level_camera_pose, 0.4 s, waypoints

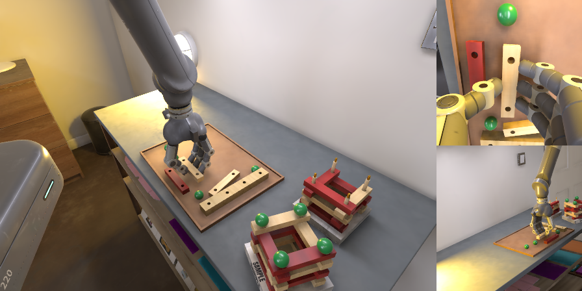R -115 486 559, 0 100 0, 81 0 59, 17, tips 0 -21 176, 30 20 178, 0 20 178, -30 20 178. Base. Camera 531, -4 60 80, 100 6 0
R471622390500600500581500559017t500500500i500500500m500500500r500500500 B500500500

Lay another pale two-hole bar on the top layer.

R505602381495600496580506559003t500512496i500495498m500495498r500493498
